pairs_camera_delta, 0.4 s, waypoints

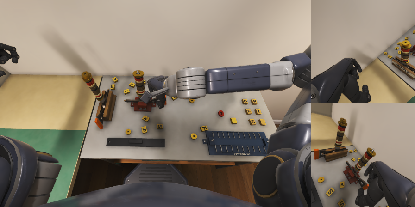R -3 -19 533, -11 54 84, -44 -78 44, 25, tips 17 19 107, 16 74 108, 6 44 73, -10 41 63, -21 39 57. L -492 -117 454, 9 51 86, -19 85 -49, 26, tips 16 -19 107, 16 -75 108, 6 -44 74, -10 -40 66, -21 -39 59. Base. Head 1 60. Camera 1416, 0 -50 -87

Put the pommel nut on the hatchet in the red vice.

R: position x=-23 y=+63 z=+19 rotation rx=+1.0 ry=-6.5 rz=-15.5 grip=+1 thumb thumb_x=+0 thumb_y=+0 thumb_z=+1 index index_x=+0 index_y=+0 index_z=+0 middle middle_x=+0 middle_y=+0 middle_z=+1 ring ring_x=+0 ring_y=+0 ring_z=+2 little little_x=+0 little_y=+0 little_z=+2 | L: position x=+0 y=+1 z=+1 rotation rx=+0.0 ry=+0.0 rz=+0.0 grip=-1 thumb thumb_x=+0 thumb_y=+0 thumb_z=+1 index index_x=+0 index_y=+0 index_z=+0 middle middle_x=+0 middle_y=+0 middle_z=+0 ring ring_x=+0 ring_y=+0 ring_z=+0 little little_x=+0 little_y=+0 little_z=+0 | base forward=+0 left=+0 turn_left=+0.0
